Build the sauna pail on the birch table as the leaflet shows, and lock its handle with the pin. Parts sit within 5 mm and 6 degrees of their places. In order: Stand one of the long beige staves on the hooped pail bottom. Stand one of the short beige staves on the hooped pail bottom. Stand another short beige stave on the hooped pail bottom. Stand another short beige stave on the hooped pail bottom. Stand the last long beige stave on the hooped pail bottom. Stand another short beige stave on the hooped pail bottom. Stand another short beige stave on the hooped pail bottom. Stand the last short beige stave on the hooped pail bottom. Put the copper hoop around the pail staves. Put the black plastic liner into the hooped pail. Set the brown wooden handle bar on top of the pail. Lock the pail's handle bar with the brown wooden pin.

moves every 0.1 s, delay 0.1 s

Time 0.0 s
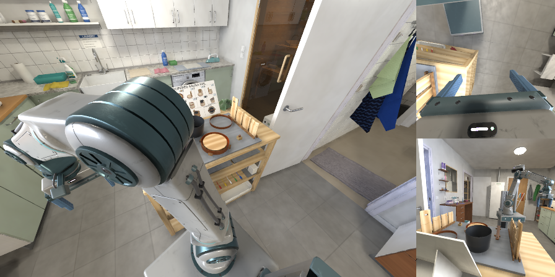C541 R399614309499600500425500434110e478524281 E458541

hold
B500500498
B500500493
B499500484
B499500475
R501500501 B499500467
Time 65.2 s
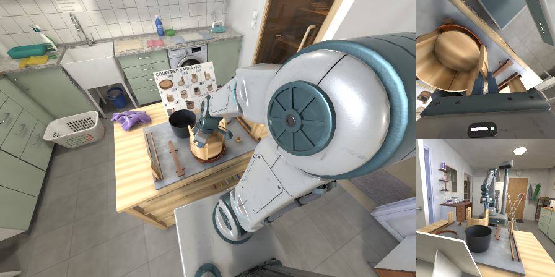C551 R488628347476596510462500407008e524518274 E482551

hold
hold
R501502505500499499500
R502505509
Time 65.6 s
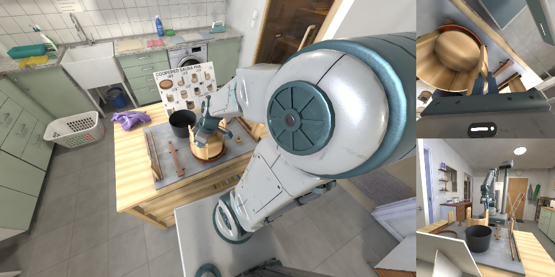C551 R488628347476596510462500407008e524518275 E482551

R501508509
R501510505
R501511501
R500513500
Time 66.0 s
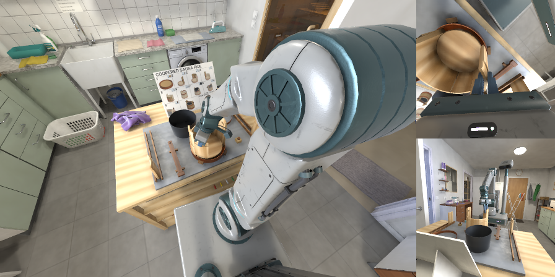C551 R489632350476597510463500407008e521518280 E482551

R500514500
R500515500
R500513499
R500511499
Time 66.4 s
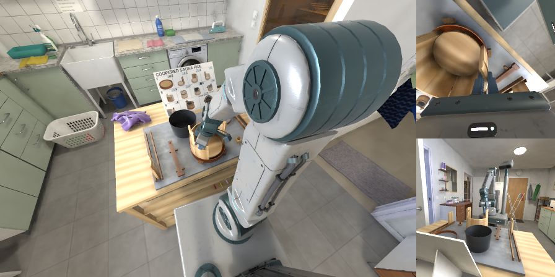C551 R489638350477597510463500407008e519519285 E482551

R500507500500500499500
hold
hold
R501501499500500500527
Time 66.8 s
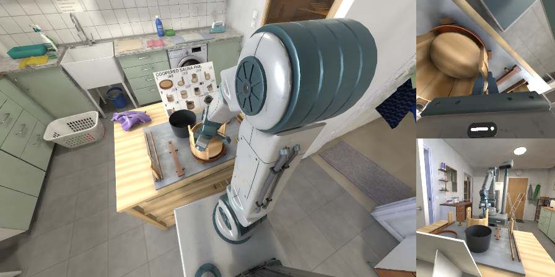C551 R489640350477597510463501407008e518519286 E482551

hold
R500501500
hold
hold
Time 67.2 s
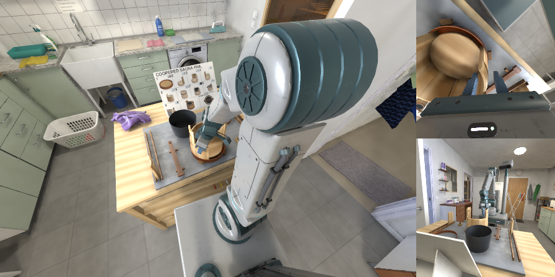C551 R489641349477597510463500407035e518519286 E482551

hold
R500486500
R499472500
R496459498500502500500
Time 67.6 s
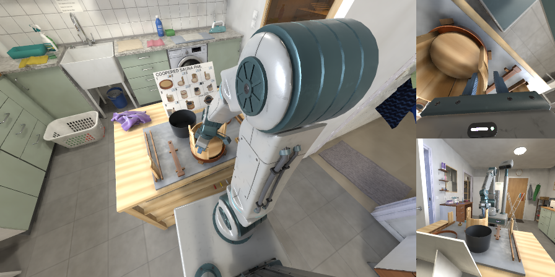C551 R489637349477597510463500407035e521518281 E482551

R492453497500504500500
R485452495500506500500
R478458493499509500500
R468475490499513500500
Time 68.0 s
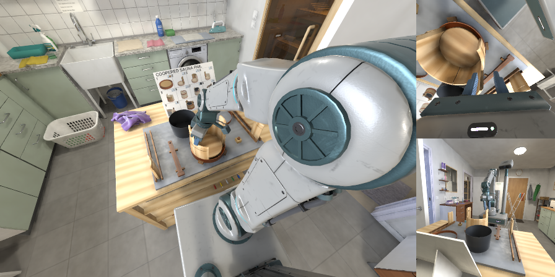C551 R484618348477597511456500410035e526518268 E482551

R459492487500516500500
R455506485500517500500
R455514485500518500500
R455520486500518501500
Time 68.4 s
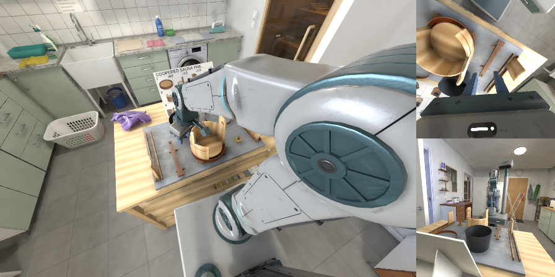C551 R467615342481597516437500422035e523518270 E482551

R456521486500517501500
R456521486500517501500
R457521486500518501500
R459521486500517501500
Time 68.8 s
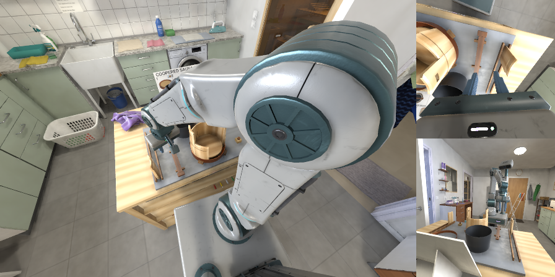C551 R447624336485597520420500441035e513519282 E482551

R463520487501515501500
R472516490501511501500
R481512494500508501500
R491506497
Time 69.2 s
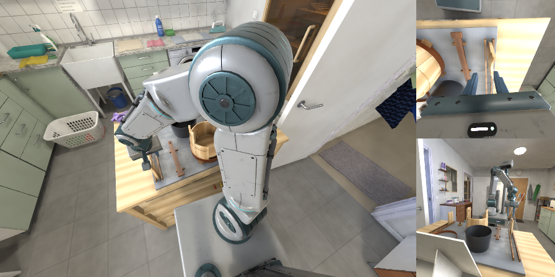C551 R433632332488597523410499457035e504521291 E482551

R497503499500502500500
hold
hold
hold
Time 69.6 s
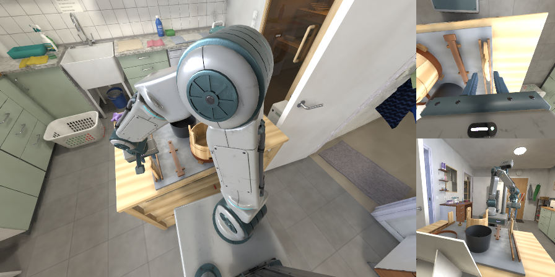C551 R432633331489597523408499460035e502521292 E482551

R501508500e495501500
R501517500500500501500
R500520500
R500517501
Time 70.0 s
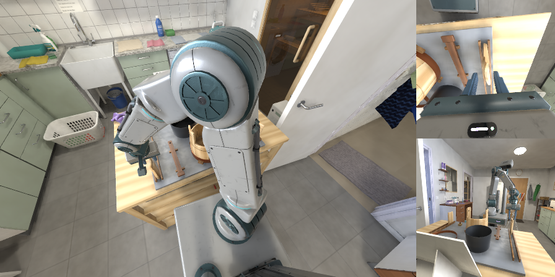C551 R432639331488597523408498460035e500522293 E482551

R500510500
hold
hold
R501500500500500500464
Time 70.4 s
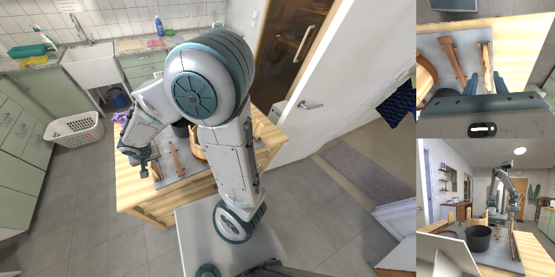C551 R432641331488597523408498460035e498523295 E482551

hold
hold
hold
R500498500
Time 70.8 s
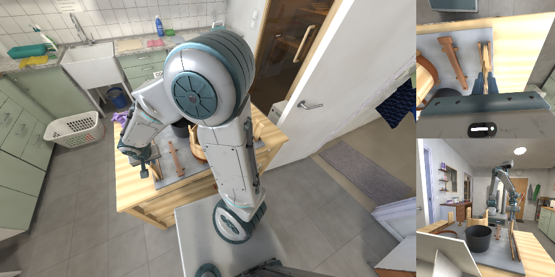C551 R432641331488597523408498460008e498523295 E482551

R500491500
R500483500
R501481500
R501485500
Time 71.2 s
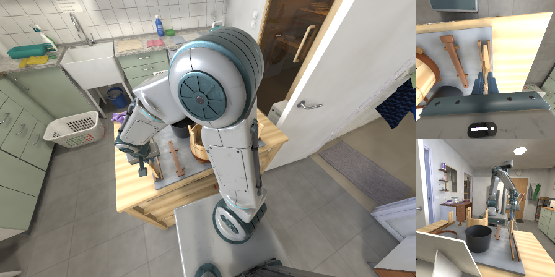C551 R432635331488597523408498460008e501522292 E482551

R500492500
R500497500
hold
hold
R508491503500502500500
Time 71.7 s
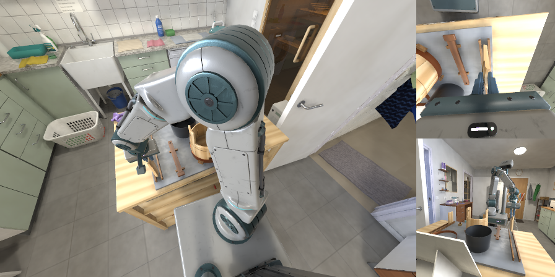C551 R432634331488597523408498460008e502521291 E482551

R516482505500505500500
R526471508500507500500
R532464509500508500500
R534461510499508499500
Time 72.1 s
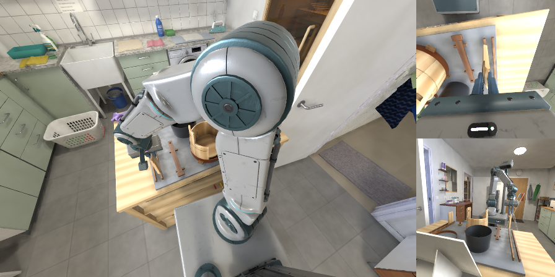C551 R442623334490597524405498468008e512519282 E482551

R535461510499508499500
R535461511500509499500
R535460511500509500500
R535460511500509500500
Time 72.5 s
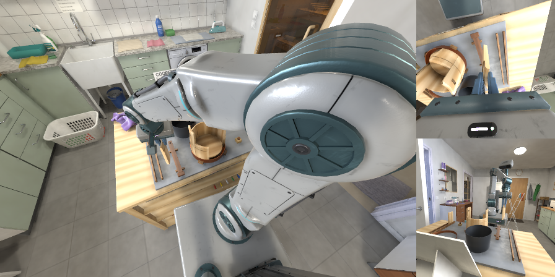C551 R455608338493597525402498479008e523518269 E482551

R535461512500509499500
R537463512500509499500
R539467512500510499500
R544478514500511499500
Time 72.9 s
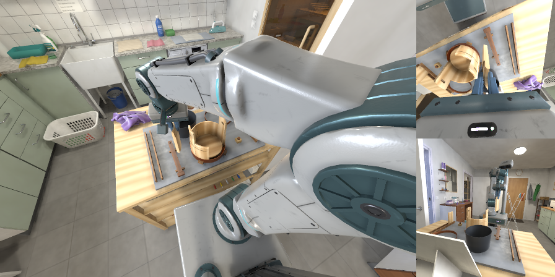C551 R472590343497597525400498494008e529520260 E482551

R548490515500512499500
R548506515500512500500
R546519514500512500500
R542529513500511499500
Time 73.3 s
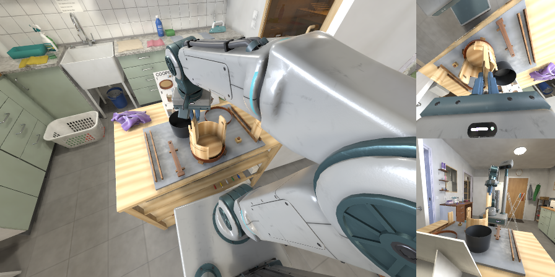C551 R490590348501597525400498509008e530521256 E482551

R539534512500510499500
R537536511500509499500
R536537511500509500500
R535539511500509500500
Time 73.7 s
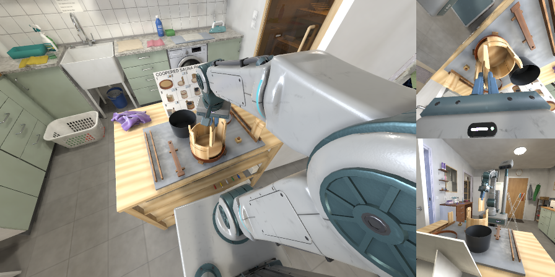C551 R507605353505597524403499523008e528520260 E482551

R533540511500509500500
R528538510500508499500
R522535510500506499500
R510529510501504500500
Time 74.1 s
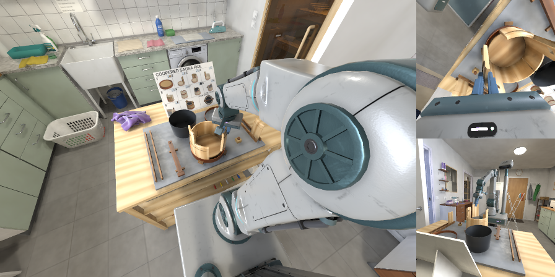C551 R520621358508597523406500535008e524518271 E482551

R500522509501502500500
R497511505
hold
hold
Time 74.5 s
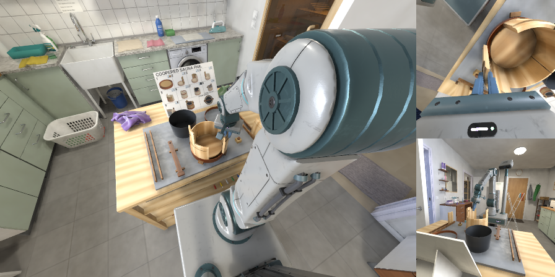C551 R521629361509597524407500538008e523518277 E482551

hold
R499500500
hold
R500500500
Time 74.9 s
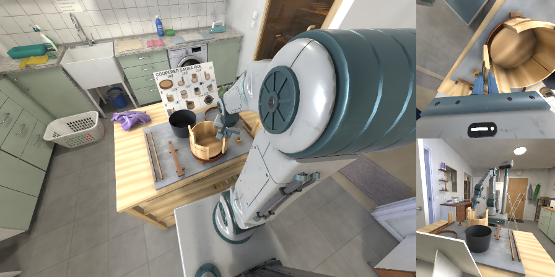C551 R521629360509597524407499538008e523518277 E482551

hold
R500500501
R496501503
R492504504
R492507504
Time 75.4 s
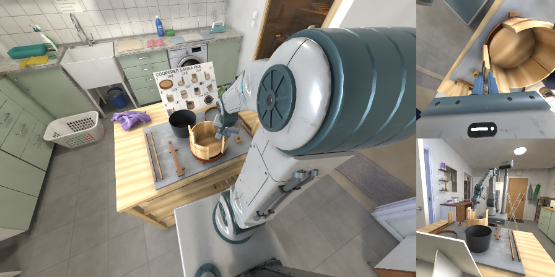C551 R519630362509597524407500538008e522518279 E482551

R494509503
R497511502
R499513500
R500515500
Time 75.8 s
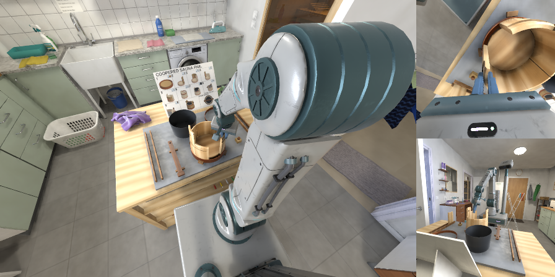C551 R518634362509597524407500537008e521518283 E482551

R501515500
R500514500
R500512499
R500507499
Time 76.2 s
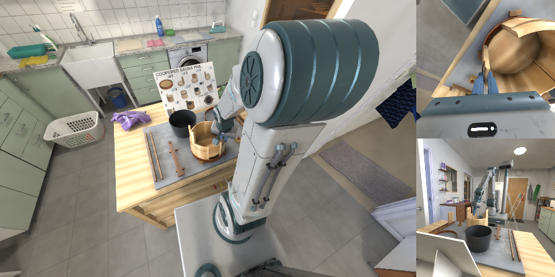C551 R518640362509597524407500538008e519519288 E482551

hold
hold
R500502500499501500527
hold
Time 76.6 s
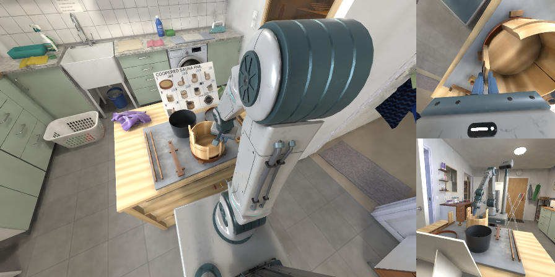C551 R518641362509597524408500538029e519519289 E482551

hold
R500500500
hold
hold
R501486501
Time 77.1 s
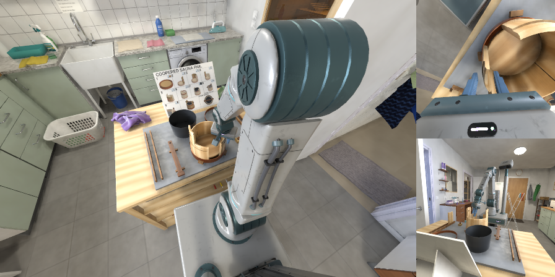C551 R518641362509597523408500538035e519519289 E482551

R502470501500499500500
R504457502500498501500
R508452504499496501500
R514453509497494501500
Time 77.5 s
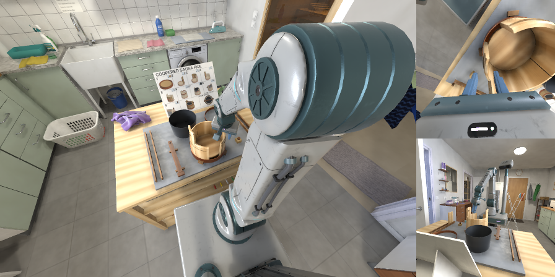C551 R519628363508597523407499536035e523518277 E482551

R522459513496491501500
R530475518495487501500
R536493521495484501500
R538508523495482500500
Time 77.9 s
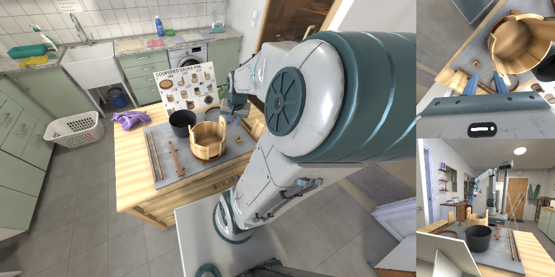C551 R532613370503598518402499518035e523518280 E482551

R539516523495482500500
R539520523494482500500
R540522523494482500500
R540522523495482499500
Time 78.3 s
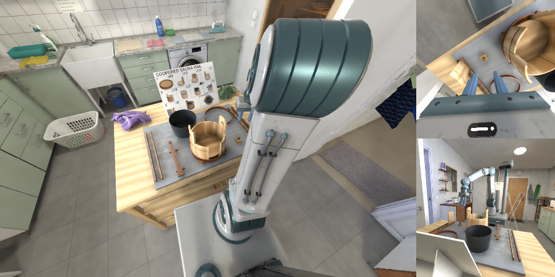C551 R547620378499599510400500495035e523521300 E482551

R540522522496483499500
R538521521496484498500
R535520520496485498500
R527516515497488498500
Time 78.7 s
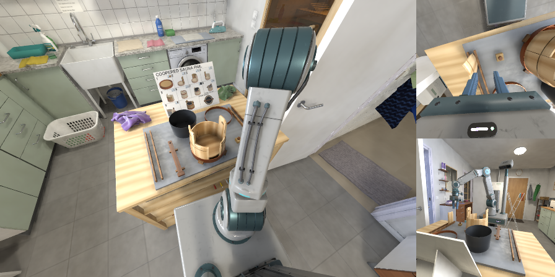C551 R563629387499600503404500471035e528529319 E482551

R519512510498491499500
R509506505
R503502502
R500500500500500499500
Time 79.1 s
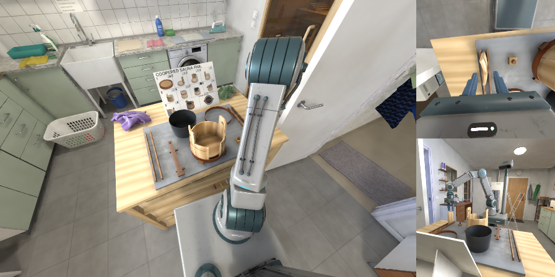C551 R570634391500600500408500461035e531532324 E482551

hold
hold
hold
R500509500
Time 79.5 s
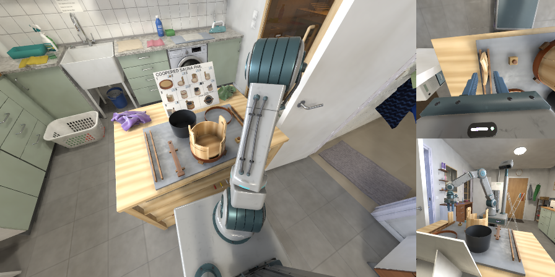C551 R570634391501600500408501461035e530532324 E482551

R499517500
R500520500
R500516500
R500509499
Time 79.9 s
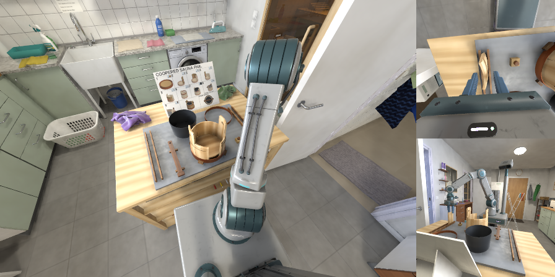C551 R570640391501600500408501461035e531534327 E482551

R500503500
hold
R500500500501500500464
hold
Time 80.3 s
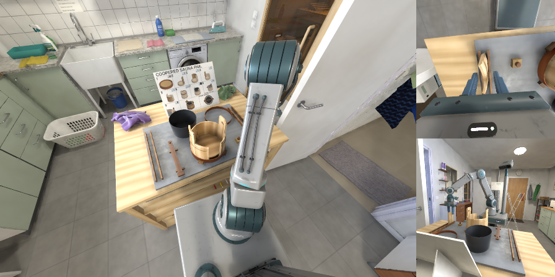C551 R570642391501600500408501461035e531534328 E482551

hold
hold
R500498500
R500491500
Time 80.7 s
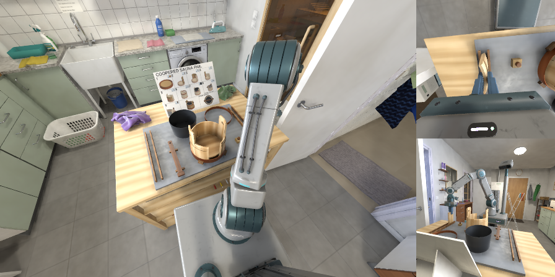C551 R570642391501600501408501461008e531534327 E482551

R500483500
R500482500
R500485499
R500491500
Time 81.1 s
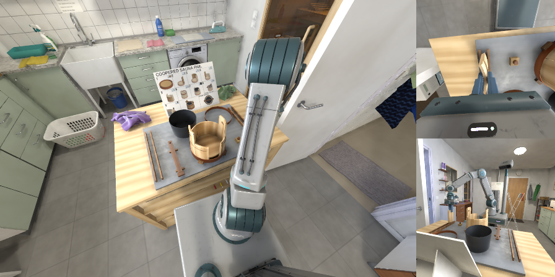C551 R570635391501600501408501461008e531532324 E482551

hold
hold
hold
R494493495500495500500
R486486489500489500500
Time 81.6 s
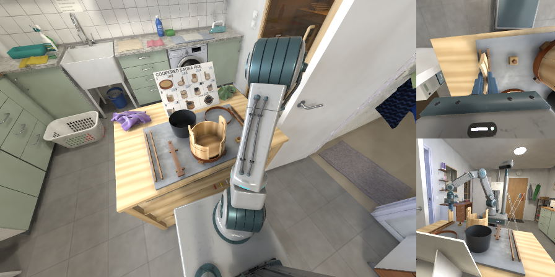C551 R570634391501600501408501460008e530531323 E482551

R480480483500485500500
R476479480499483500500
R474478479499481500500
R474478479500481500500
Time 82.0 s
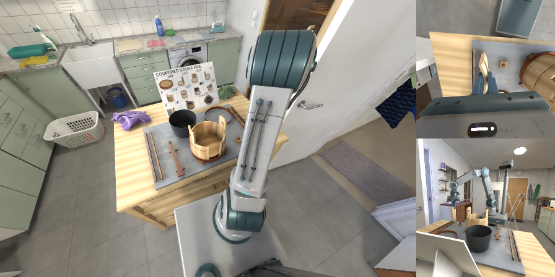C551 R559625383501600501422501438008e527525311 E482551

R475478479500481500500
R475478479499481500500
R474478480499481500500
R474478480500481500500
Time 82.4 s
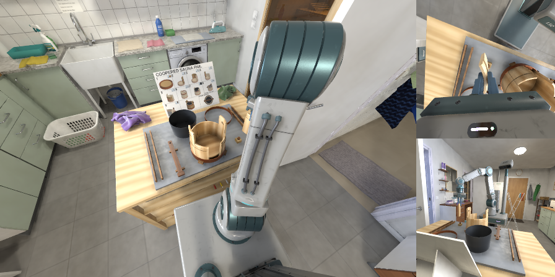C551 R550617375501600501440501420008e524520296 E482551

R475478479500481501500
R475479479499481501500
R475483479499481500500
R474487480499481500500
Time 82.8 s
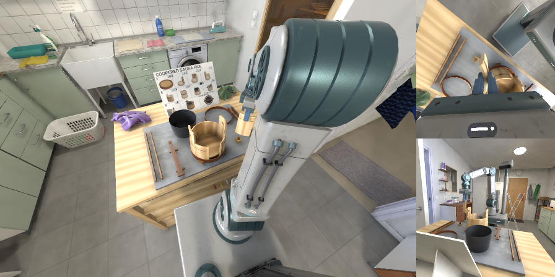C551 R539607366500600501464501407008e523518283 E482551

R474491480500481500500
R475495480500481500500
R475499479500481500500
R475501479499481500500
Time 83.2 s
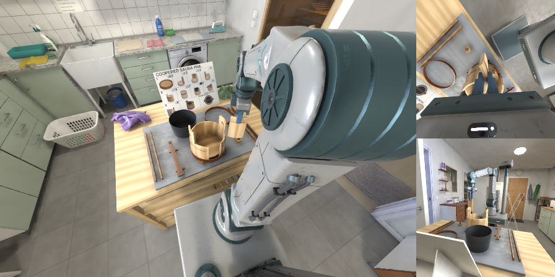C551 R528604358501600501492501400008e523518272 E482551

R475504480499481500500
R475509480500482501500
R475522481500483501500
R477535482500483500500
